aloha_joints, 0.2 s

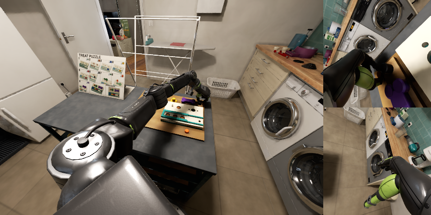R joints 9 129 19 115 -62 64 -145, 385 -306 345, 0 0 -100, 100 0 0, 96, tips 15 -12 123, 21 106 124, 4 106 125, -13 107 122, -28 104 102. L joints 76 26 -61 29 95 -60 -76, 709 283 27, 27 10 -96, -48 88 -4, 8, tips 13 -29 124, 16 -60 125, 7 -44 67, -9 -40 59, -21 -39 54. Torso joints 351. Base. Head 45 42. Camera 80 58 507, 53 53 -67, 71 -71 0
[1.323, 0.452, -1.059, 0.501, 1.664, -1.040, -1.328, 0.08, 0.013, -0.029, 0.124, 0.016, -0.060, 0.125, 0.007, -0.044, 0.067, -0.009, -0.040, 0.059, -0.021, -0.039, 0.054, 0.160, 2.259, 0.339, 2.007, -1.087, 1.125, -2.530, 1.00, 0.015, -0.012, 0.123, 0.021, 0.106, 0.124, 0.004, 0.106, 0.125, -0.013, 0.107, 0.122, -0.028, 0.104, 0.102, 0.351, 0.000, 0.000, 0.000, 0.785, 0.733]

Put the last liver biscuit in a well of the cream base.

[1.319, 0.449, -1.057, 0.492, 1.667, -1.039, -1.336, 0.14, 0.013, -0.024, 0.124, 0.016, -0.065, 0.125, 0.007, -0.044, 0.068, -0.010, -0.040, 0.060, -0.021, -0.039, 0.054, 0.158, 2.260, 0.339, 2.006, -1.087, 1.125, -2.530, 1.00, 0.015, -0.012, 0.123, 0.021, 0.106, 0.124, 0.004, 0.106, 0.125, -0.013, 0.107, 0.122, -0.028, 0.104, 0.102, 0.351, 0.000, 0.000, 0.000, 0.783, 0.733]
